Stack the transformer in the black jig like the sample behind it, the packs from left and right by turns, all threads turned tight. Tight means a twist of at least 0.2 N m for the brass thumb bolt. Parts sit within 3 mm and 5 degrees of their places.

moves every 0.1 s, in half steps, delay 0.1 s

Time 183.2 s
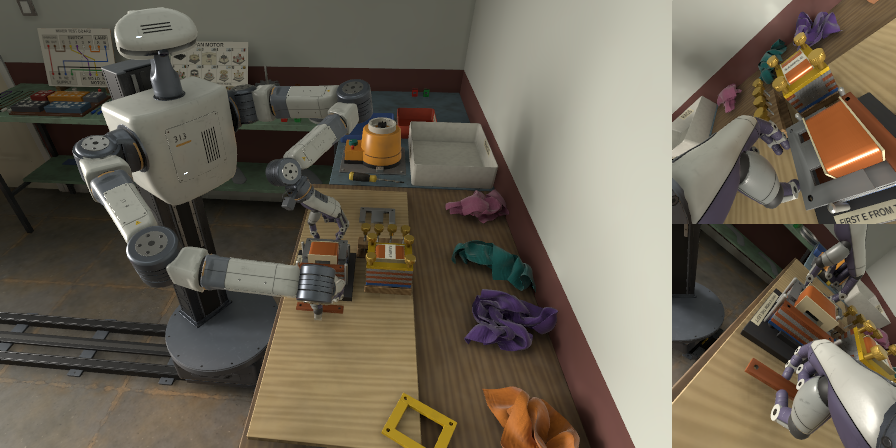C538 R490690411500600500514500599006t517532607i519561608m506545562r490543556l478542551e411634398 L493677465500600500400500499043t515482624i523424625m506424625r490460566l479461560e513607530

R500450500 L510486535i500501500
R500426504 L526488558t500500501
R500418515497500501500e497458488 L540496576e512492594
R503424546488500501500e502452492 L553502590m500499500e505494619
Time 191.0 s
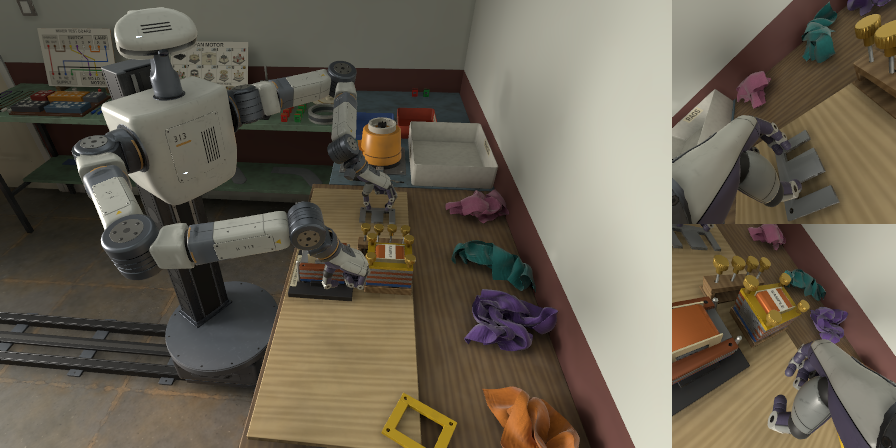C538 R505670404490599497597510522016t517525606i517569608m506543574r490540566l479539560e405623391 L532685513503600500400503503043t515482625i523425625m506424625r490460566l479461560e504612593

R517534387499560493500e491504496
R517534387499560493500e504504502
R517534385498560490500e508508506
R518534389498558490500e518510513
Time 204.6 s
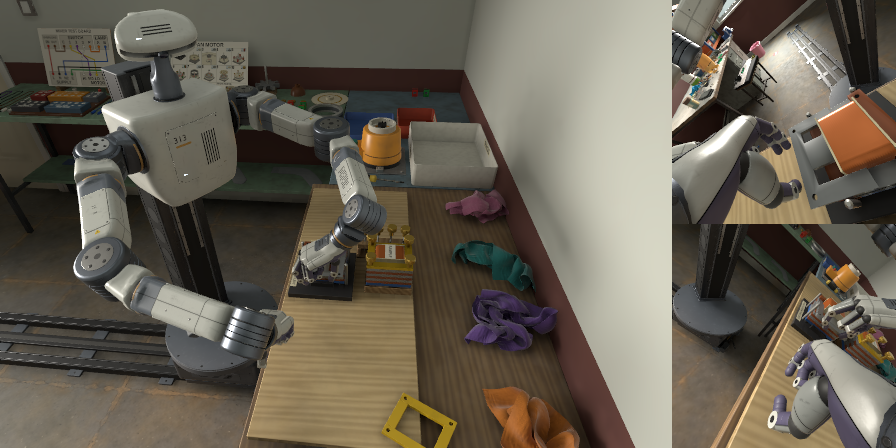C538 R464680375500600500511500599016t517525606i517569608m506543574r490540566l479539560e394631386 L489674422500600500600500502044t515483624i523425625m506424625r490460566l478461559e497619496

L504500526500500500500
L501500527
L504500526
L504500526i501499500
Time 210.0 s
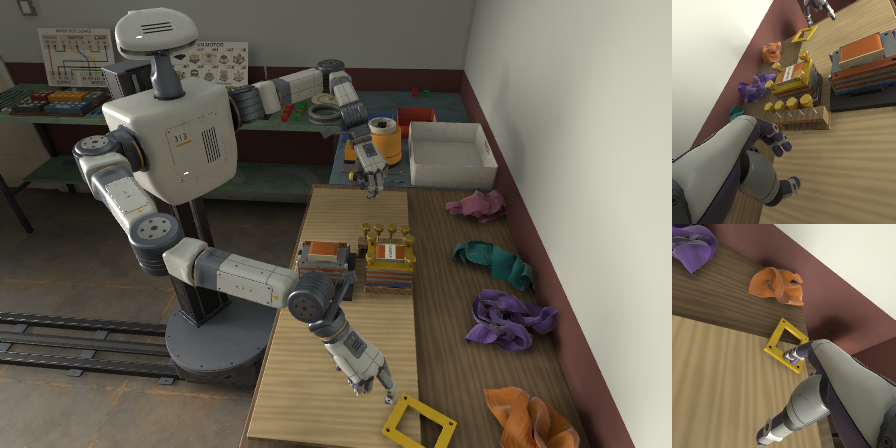C538 R513683360500600501584500445096t515489624i523604625m506605625r490540566l479539560e414627398 L523664503500600499448501585036t515479624i524428625m506427625r490460566l479461559e495613606

hold
hold
L501500498
R494500495500502500500 L499500493 B500500502
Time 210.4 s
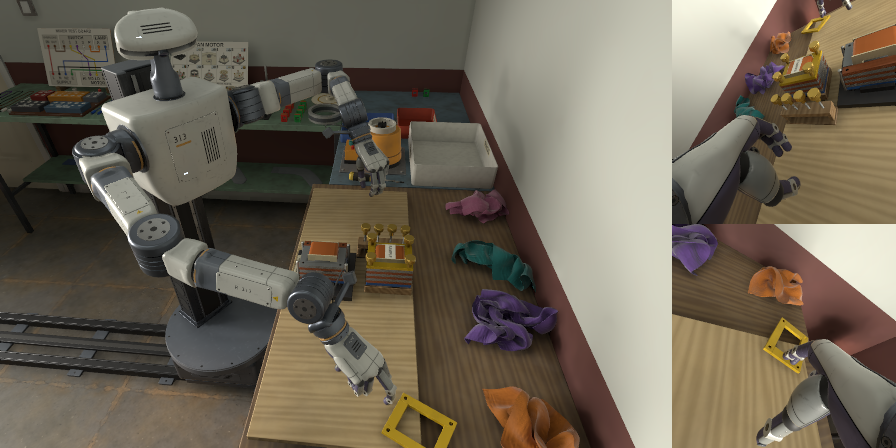C538 R513684360500600500584500445096t515489624i523604625m506605625r490540566l479539560e414627398 L524664505500600500444500583036t515479624i524428625m506427625r490460566l479461559e494613607

R486500487 L498500486500502500500 B500500506
R476500480500504500500 L497500479500504500500 B500500510
R469500477500506500500 L497500472500506500500 B500500514
R461500469500508500500 L497502468500508500500 B500500517
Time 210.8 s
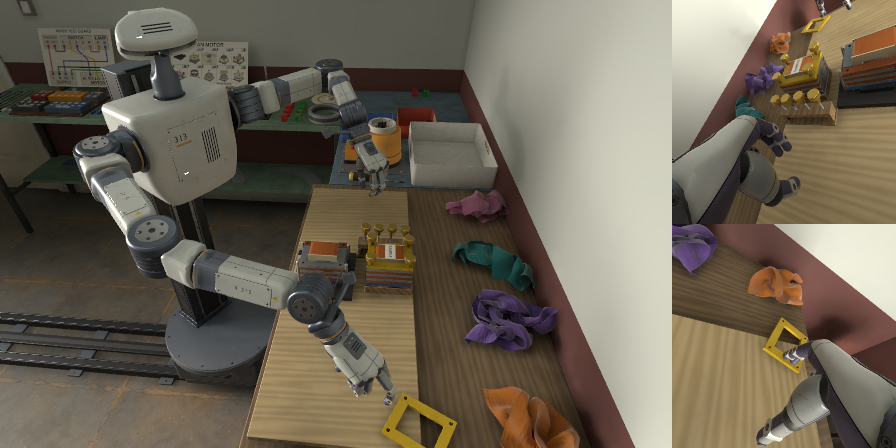C538 R512683359500600500584500445096t515489624i523604625m506605625r490540566l479539560e413627397 L523663505500600500444500583036t515479624i524428625m506427625r490460566l479461559e494613607

R457502465500508500500 L495502463500508500500 B500500520
R451500462500508500500 L495500458500508500500e526486468 B500500521
R451500462500508500500 L496498456500510500500e526480461 B500500522
R449500462500508500500 L496498456500510500500e526482461 B500500522
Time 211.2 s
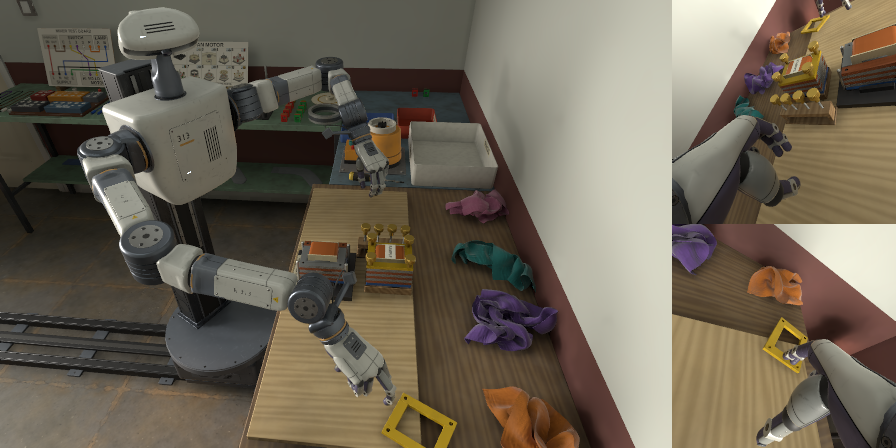C538 R512684359500600500583500445096t515489624i523604625m506605625r490540566l479539560e412627392 L523664505500600500444500583036t515479624i524428625m506427625r490460566l479461559e495611607

R455502464500508500500 L494500460500508500500 B500500521
R459498466500508500500 L495500463498506499500 B500500519
R464500473500506500500 L497502468500506500500 B500500517
R471500478500506500500e474492484 L498500475500506500500 B500500513
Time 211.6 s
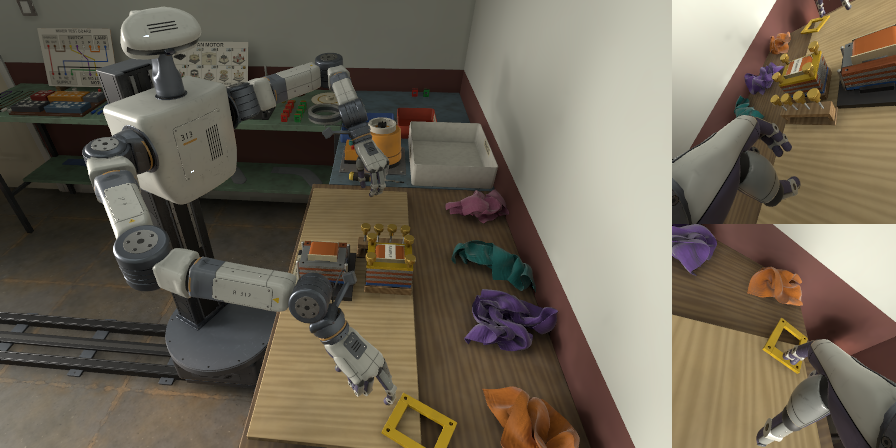C538 R513683359500600500584500445096t515489624i523604625m506605625r490540566l479539560e411627388 L524664505500600500444500583036t515479624i524428625m506427625r490460566l479461559e494608606

R479502484 L498500481 B500500509
R489500491 B500500505
hold
hold
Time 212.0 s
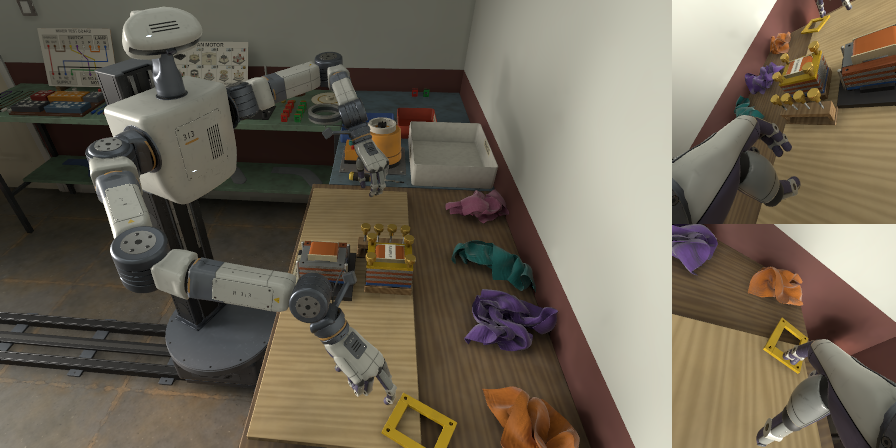C538 R513684360500600500584500445096t515489624i523604625m506605625r490540566l479539560e411626387 L524664505500600500444500583036t515479624i524428625m506427625r490460566l479461559e494607606

L500500500
hold
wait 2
R513506491
R528514478
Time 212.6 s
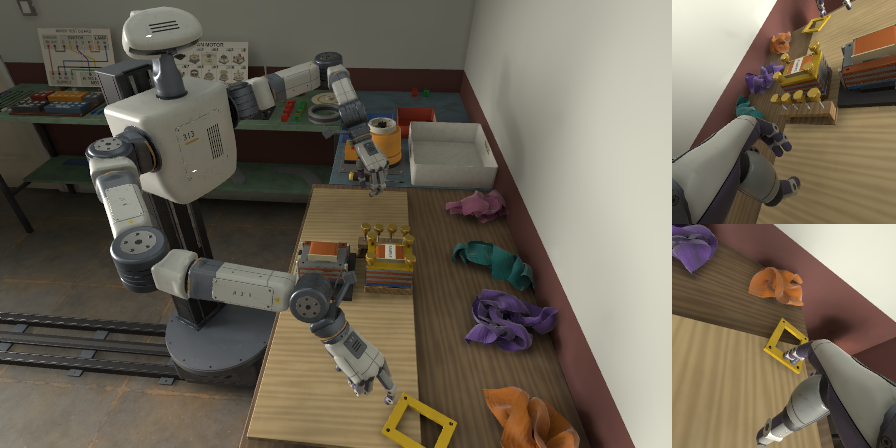C538 R513684360500600500584500445096t515489624i523604625m506605625r490540566l479539560e411626387 L524664505500600500444500583036t515479624i524428625m506427625r490460566l479461559e494607607

R539520472
R538522474
R528524482
R514524489
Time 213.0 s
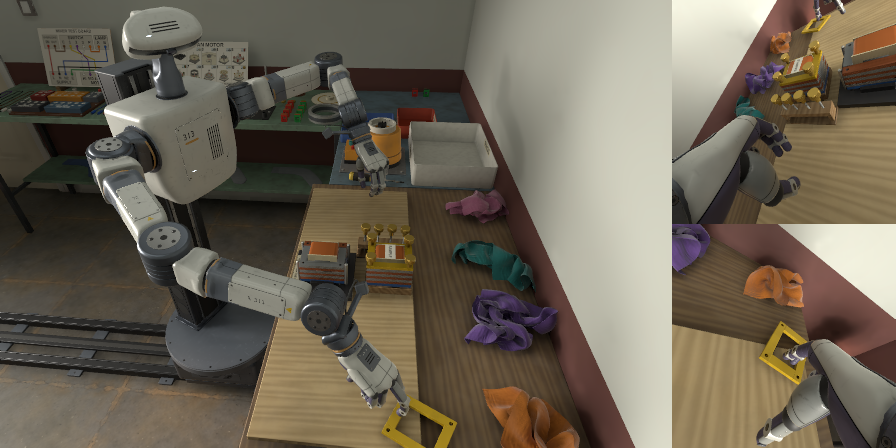C538 R519687355500600500584500446096t515489624i523604625m506605625r490540566l479539560e421628394 L524664505500600500444500583036t515479624i524428625m506427625r490460566l479461559e494607606

R503524493
R501520498
R500512500
hold
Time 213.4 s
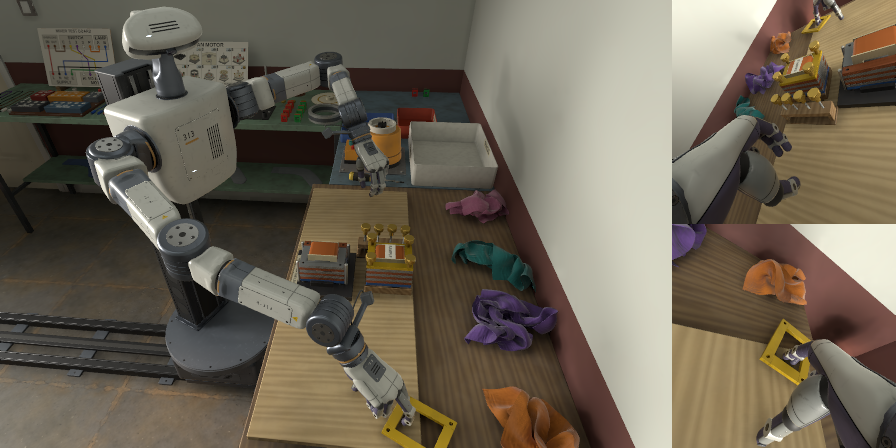C538 R521692353500600500584500445096t515489624i523604625m506605625r490540566l479539560e426631399 L524664505500600500444500583036t515479624i524428625m506427625r490460566l479461559e494607606

hold
hold
R494500504
R488498508502502501500
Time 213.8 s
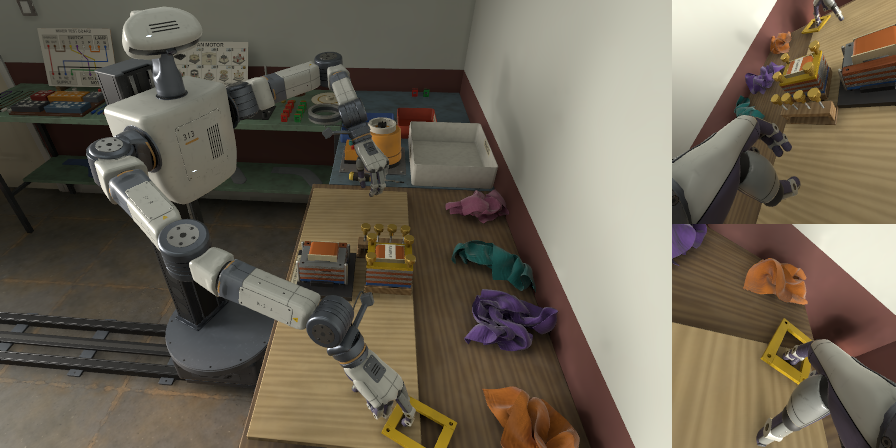C538 R521692354500600500584500445096t515489624i523604625m506605625r490540566l479539560e425631398 L524664505500600500444500583036t515479624i524428625m506427625r490460566l479461559e494607607

R475498517
R462498525
R447500533e422486445
R441500537
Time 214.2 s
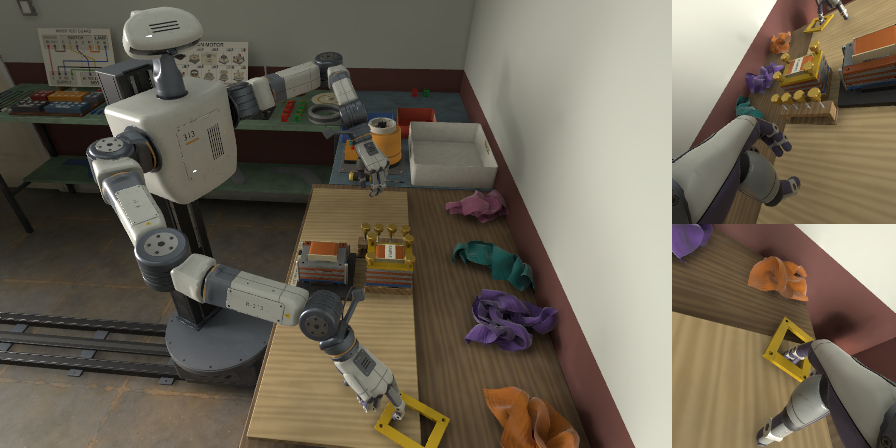C538 R515692357500600500583500445096t515489624i524606624m506607625r490540566l479539560e417631392 L524664505500600500444500583036t515479624i524428625m506427625r490460566l479461559e494607607

R440500541
R442502541m500497501
R439502542i500497501
R440502541m500496501
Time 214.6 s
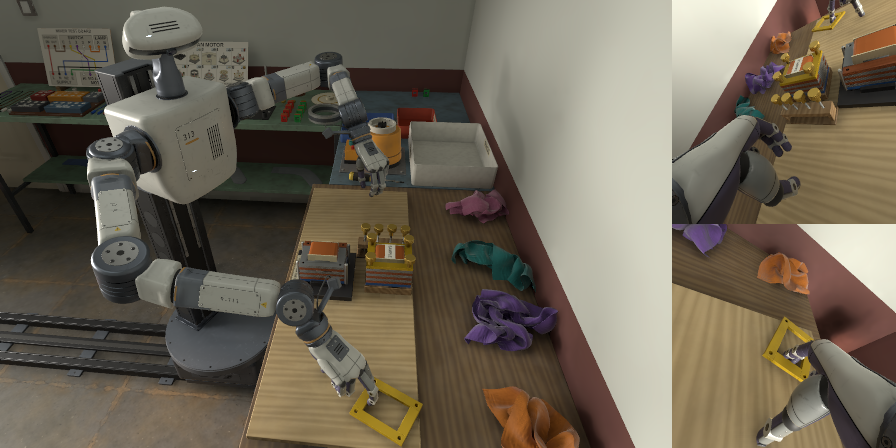C538 R502692366501600500583500444096t515489624i524607624m506607625r490540566l479539560e399628381 L524664505500600500444500583036t515479624i524428625m506427625r490460566l479461559e494607607

R440502541i500496502m500495501
R442500541i500496502
R442500541i500495502m499495501e449490486
R440502541m499495501
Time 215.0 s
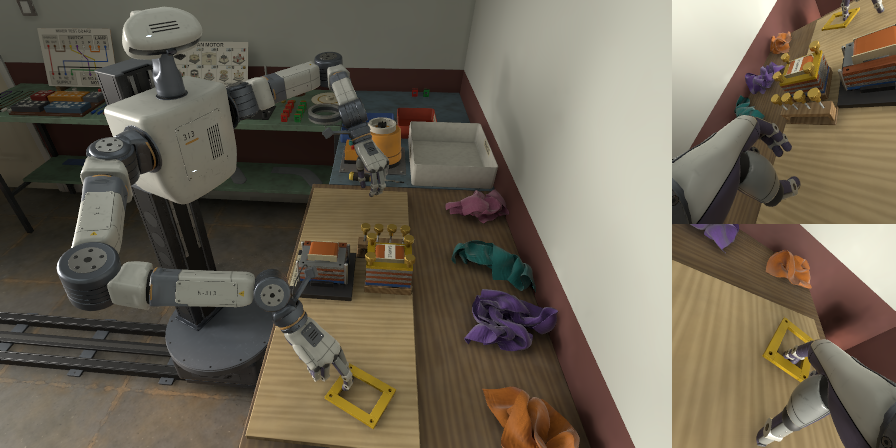C538 R489692374500600500583500445096t515489624i524605624m506606625r490540566l479539560e387628378 L524664505500600500444500583036t515479624i524428625m506427625r490460566l479461559e494608607

R440502541
R442502540i500496501m500495500
R443502538
R450502532
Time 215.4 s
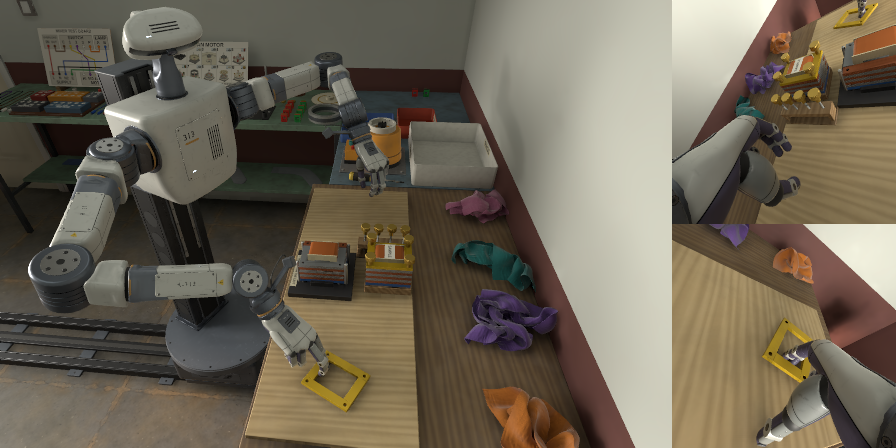C538 R479692381501600500583500445096t515489624i524604625m506604625r490540566l479539560e379627376 L524664505500600500444500583036t515479624i524428625m506427625r490460566l479461559e494608607

R469500519
R490500508
Rm500498501
hold
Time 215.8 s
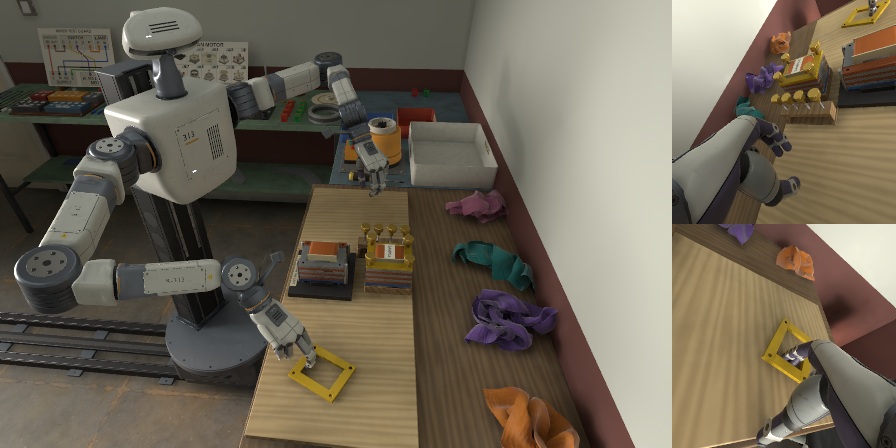C538 R473692385500600501583500445096t515489624i524603625m506603625r490540566l479539560e374627376 L524664505500600500444500583036t515479624i524428625m506427625r490460566l479461559e494608607

R501498498i500499500
R507486494m501499500
R515476491500502500500m501500500
R519472487500516500500i500501500m500502500e524484500
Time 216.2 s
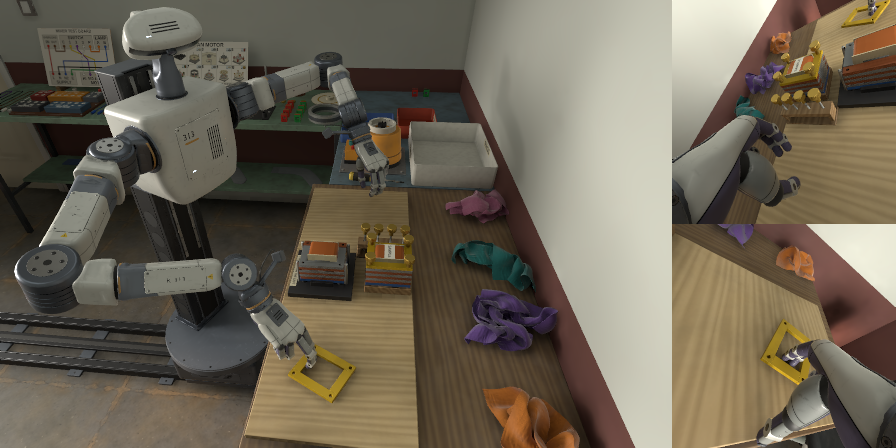C538 R474690384500600501583500445096t516489624i524602625m506602626r490540566l479539560e374627376 L523664505500600500444500583036t515479624i524428625m506427625r490460566l479461559e494608607

R522478486497534501500i500502500e540492503
R525486483497558501500i500502500e560502508
R528494482500576500500i500501500m500501499e575512514
R531496479500586500500e589510521
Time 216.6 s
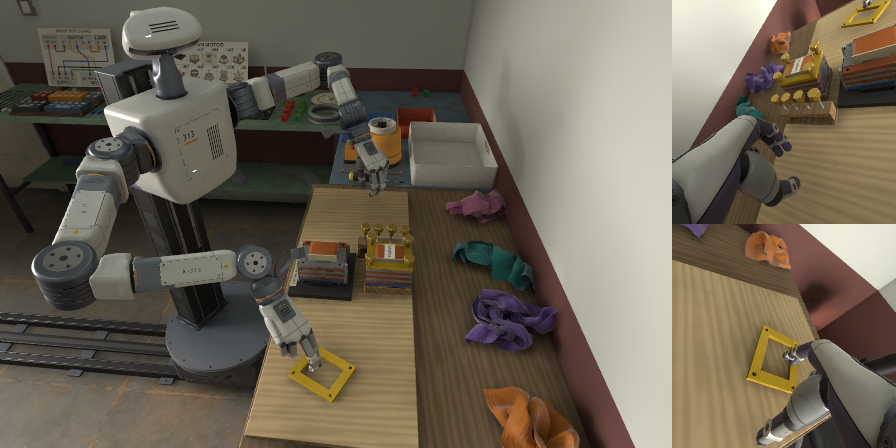C538 R480686380500600500557500418096t516489624i524604625m506604626r490540566l479539560e386626377 L524664505500600500444500583036t515479624i524428625m506427625r490460566l479461559e494607606

R531496481497588501500e595510528
R531496481497586501500e596512535
R531496481497586501500e597510542
R530496478499586502500
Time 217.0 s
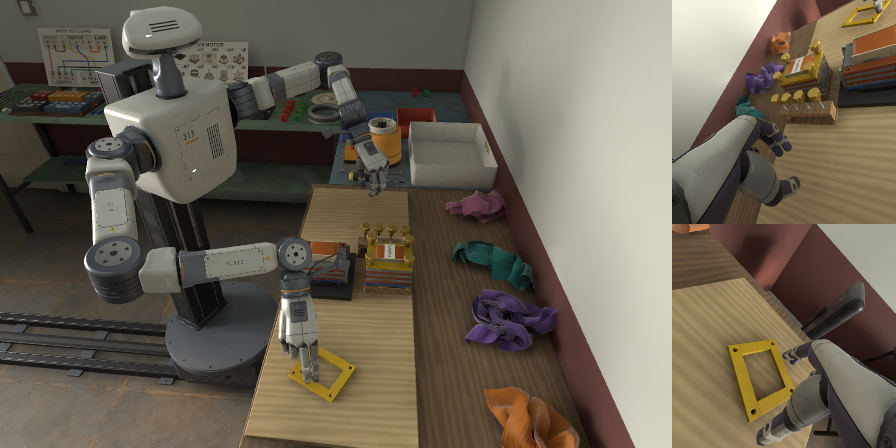C538 R486686376500600500499500400096t516489624i524604625m506605625r490540566l479539560e405628384 L524664505500600500444500583036t515479624i524428625m506427625r490460566l479461559e494607606

R529496480499584502500
R525496485497570501500
R518498489497554501500
R509498491498530499500
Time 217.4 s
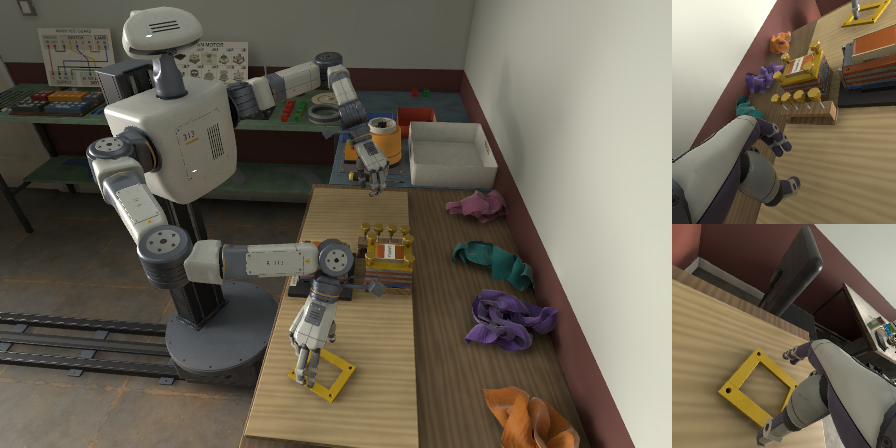C538 R491685373499600499450499414096t516489624i524604625m506605625r490540566l479539560e422630395 L524664505500600500444500583036t515479624i524428625m506427625r490460566l479461559e494607606

R502498496500512500500
hold
R500500500
R502504501
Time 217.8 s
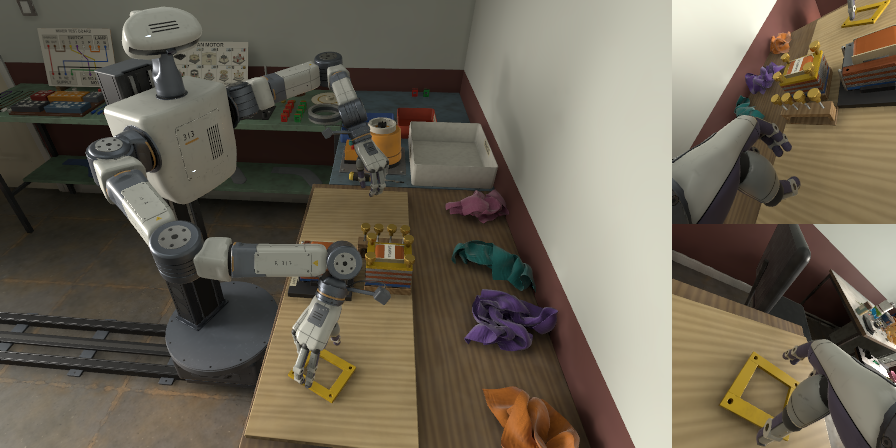C538 R491685372499600499445499417096t516489624i524604625m506605625r490540566l479539560e423630397 L523664505500600500444500583036t515479624i524428625m506427625r490460566l479461559e494607606

R503514499
R501526498498498499500
R501532498
R500530500
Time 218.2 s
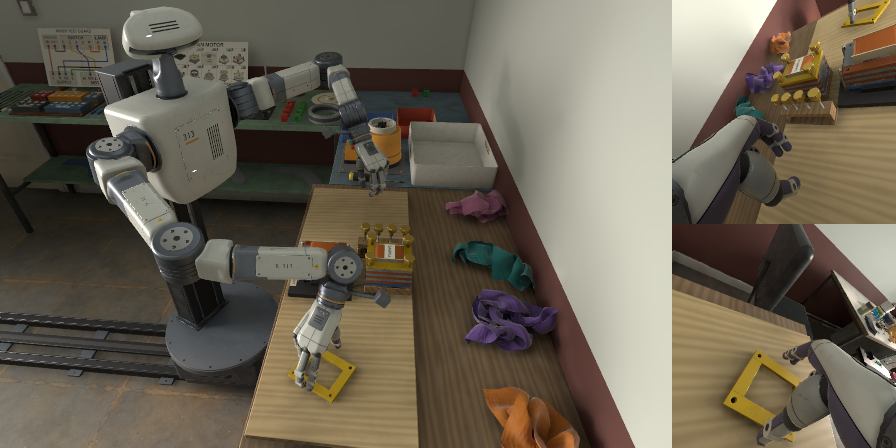C538 R492689372499600499446498416096t516489624i524604625m506605625r490540566l479539560e423632397 L524664505500600500444500583036t515479624i524428625m506427625r490460566l479461559e494607607

R500522500
R500514500
R500506500
hold
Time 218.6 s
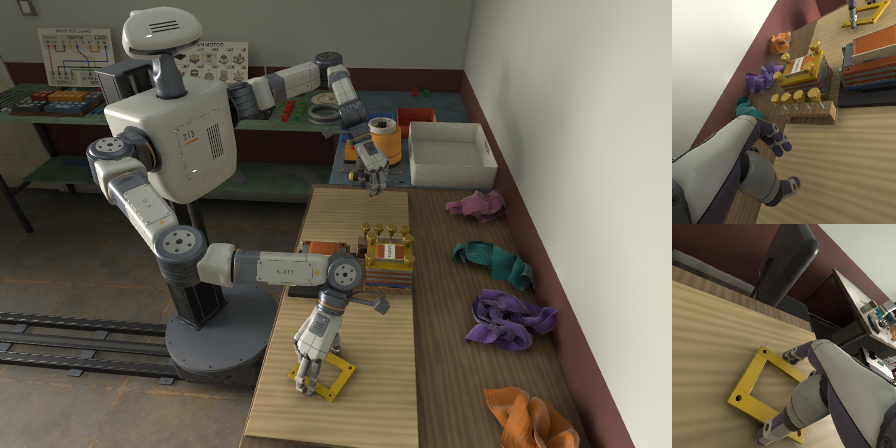C538 R492692372499600499446498416096t516489624i524604625m506605625r490540566l479539560e423634398 L524664505500600500444500583036t515479624i524428625m506427625r490460566l479461559e494607607

hold
Rt499507501i500495501m500494501
hold
Rt500507500i500495500m500495500
Rt500500501i500501500m500496500
Rm500501500
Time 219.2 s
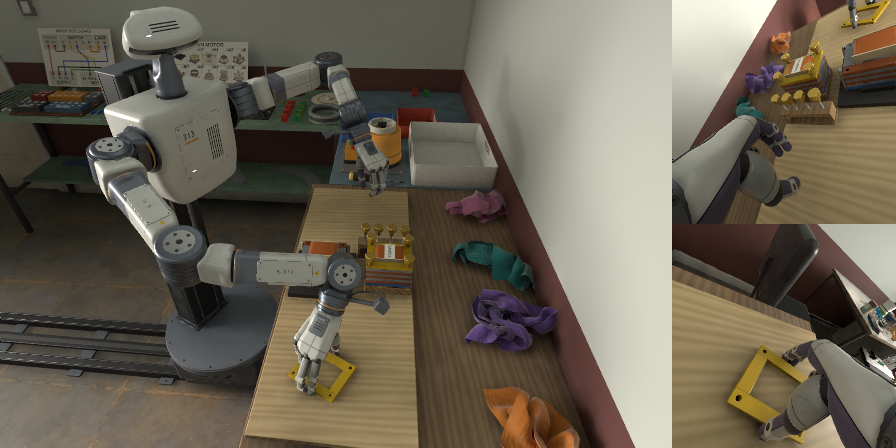C538 R492692372499600499446498416091t515494624i524600625m506601626r490540566l479539560e423634398 L524664505500600500444500583036t515479624i524428625m506427625r490460566l479461559e494607607

Rt500511502i500495501m500496500r500500499l500500499
Rt500523502i499488502m500491501r500500497l501500497
Rt501530501i499485502m500485500
Rr500500497
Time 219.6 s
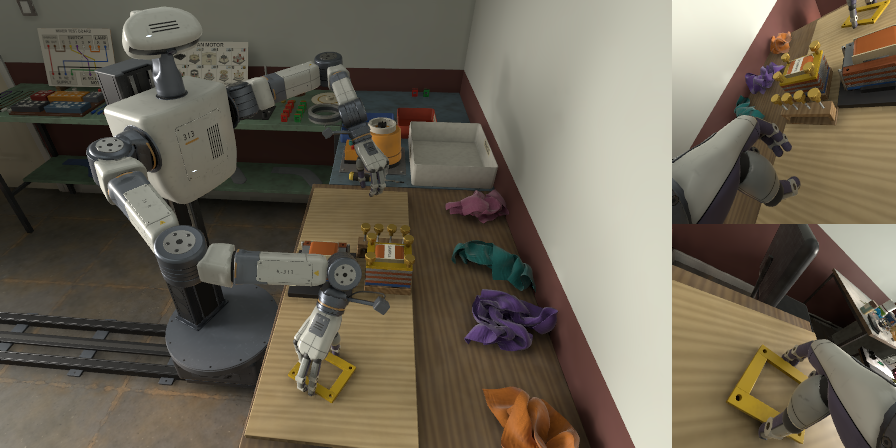C538 R492692372499600499446498416089t515496625i524600626m506600625r490540565l479539559e424634398 L524664505500600500444500583036t515479624i524428625m506427625r490460566l479461559e494607607

Rr500500497l501500497
Rr500500497
Rr500500497
Rr500500497l500500498
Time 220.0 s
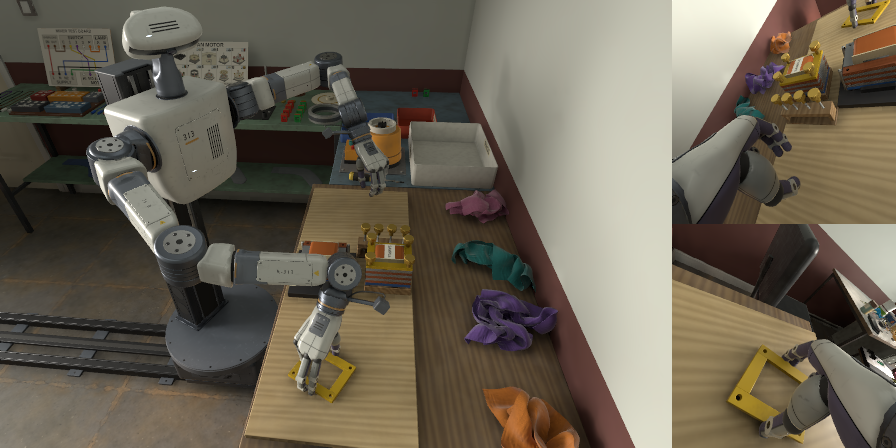C538 R492692372499600499446498416088t515497625i524600626m506600625r490540561l480539555e424634398 L524664505500600500444500583036t515479624i524428625m506427625r490460566l479461559e494607607

hold
R500492500
R500480500r500501498l500501499e500484496
R500464509
R501456522500496500500
